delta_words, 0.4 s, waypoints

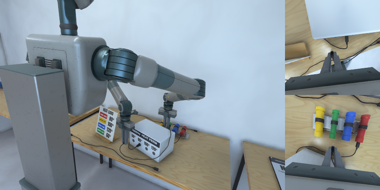R 211 655 1087, 0 100 -1, 89 0 -45, 11. L -86 667 920, 0 100 0, 75 0 -66, 11. Base. Camera 739, 2 33 94, 100 -5 0

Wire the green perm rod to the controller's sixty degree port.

R left 4 down 26 near 1 tipaway 0 close 11 L right 14 down 14 away 13 cw 2 close 11 B500500500
